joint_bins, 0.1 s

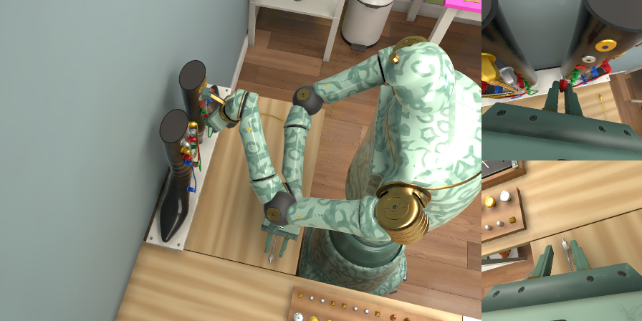R joints 69 -13 -105 76 70 -49 28, 328 255 48, 4 57 -82, 100 -8 0, 34. L joints 64 0 -44 87 64 -116 67, 599 -26 273, 55 -23 -81, -39 -92 0, 12. Torso joints 341. Base. Camera 348 730 1459, 9 -47 -88, -97 -22 2

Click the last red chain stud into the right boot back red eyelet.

128 128 128 128 128 128 128 79 128 128 128 128 128 128 128 0 128 128 128 128
